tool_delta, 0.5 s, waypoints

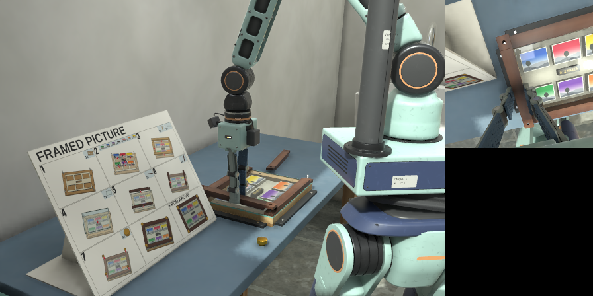R 48 454 1122, 3 100 -1, 49 0 87, 23. Base. Camera 516, 1 29 96, 100 -2 0

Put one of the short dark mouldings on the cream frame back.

R499500512500499500489 B500500500
